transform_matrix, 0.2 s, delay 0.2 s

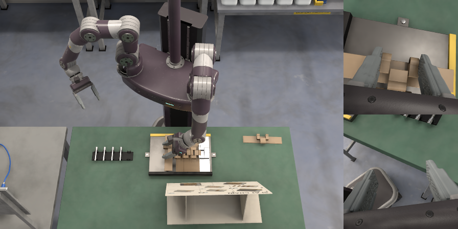R 269 -307 115, 37 67 -64, 88 -48 0, 77. L 319 128 49, 28 -61 -74, -91 -42 0, 57. Base. Camera 1042 543 1775, -46 -24 -86, -43 90 -2
right matrix: 0.307 0.876 0.372 0.269 0.563 -0.482 0.671 -0.307 0.767 0.004 -0.641 0.115; gripper: 0.077
left matrix: 0.314 -0.907 0.280 0.319 -0.672 -0.421 -0.609 0.128 0.670 0.003 -0.742 0.049; gripper: 0.057
base: 0.000 0.000 0.000

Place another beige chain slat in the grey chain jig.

right matrix: 0.306 0.876 0.372 0.269 0.563 -0.482 0.671 -0.307 0.767 0.004 -0.641 0.116
left matrix: 0.315 -0.907 0.281 0.322 -0.672 -0.422 -0.608 0.129 0.670 0.003 -0.742 0.043; gripper: 0.045
base: 0.000 0.000 -0.001
